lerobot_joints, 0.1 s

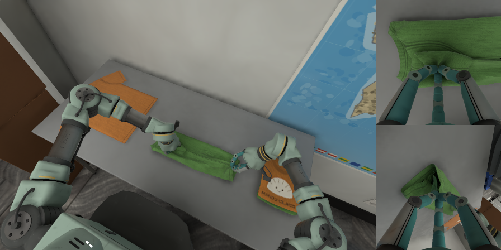R joints 85 43 -90 77 -94 99 65, 526 -206 87, -22 45 -87, -38 78 50, 0, tips 0 -7 148, 3 5 146, -7 6 148. L joints 98 24 -116 107 -125 77 5, 505 98 32, 21 1 -98, 49 -86 10, 3, tips 0 9 148, 8 -5 149, -8 -5 148. Torso joints 260. Base. Camera 160 -128 888, 49 21 -85, 43 -90 3
{"right_j1.pos": 84.6, "right_j2.pos": 42.8, "right_j3.pos": -89.7, "right_j4.pos": 77.1, "right_j5.pos": -93.6, "right_j6.pos": 98.5, "right_j7.pos": 65.3, "right_grip.pos": 0, "right_thumb_x.pos": 0.0, "right_thumb_y.pos": -7.1, "right_thumb_z.pos": 148.3, "right_index_x.pos": 2.5, "right_index_y.pos": 4.7, "right_index_z.pos": 145.9, "right_middle_x.pos": -7.3, "right_middle_y.pos": 6.0, "right_middle_z.pos": 148.3, "left_j1.pos": 97.9, "left_j2.pos": 24.5, "left_j3.pos": -116.2, "left_j4.pos": 107.2, "left_j5.pos": -124.7, "left_j6.pos": 76.8, "left_j7.pos": 5.1, "left_grip.pos": 2, "left_thumb_x.pos": 0.0, "left_thumb_y.pos": 9.0, "left_thumb_z.pos": 148.1, "left_index_x.pos": 8.5, "left_index_y.pos": -5.2, "left_index_z.pos": 149.0, "left_middle_x.pos": -7.9, "left_middle_y.pos": -5.1, "left_middle_z.pos": 148.5, "t1.pos": 259.6, "forward.pos": 0.0, "left.pos": 0.0, "turn_left.pos": 0.0}

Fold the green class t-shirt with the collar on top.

{"right_j1.pos": 84.6, "right_j2.pos": 42.8, "right_j3.pos": -89.7, "right_j4.pos": 77.1, "right_j5.pos": -93.6, "right_j6.pos": 98.5, "right_j7.pos": 65.2, "right_grip.pos": 24, "right_thumb_x.pos": 0.0, "right_thumb_y.pos": 20.4, "right_thumb_z.pos": 129.7, "right_index_x.pos": -23.3, "right_index_y.pos": -13.8, "right_index_z.pos": 121.7, "right_middle_x.pos": 24.9, "right_middle_y.pos": -14.3, "right_middle_z.pos": 120.7, "left_j1.pos": 97.9, "left_j2.pos": 24.5, "left_j3.pos": -116.2, "left_j4.pos": 107.2, "left_j5.pos": -124.7, "left_j6.pos": 76.8, "left_j7.pos": 5.1, "left_grip.pos": 25, "left_thumb_x.pos": 0.0, "left_thumb_y.pos": -20.6, "left_thumb_z.pos": 130.1, "left_index_x.pos": -22.7, "left_index_y.pos": 13.3, "left_index_z.pos": 121.5, "left_middle_x.pos": 25.8, "left_middle_y.pos": 15.0, "left_middle_z.pos": 120.6, "t1.pos": 259.6, "forward.pos": 0.0, "left.pos": 0.0, "turn_left.pos": 0.0}
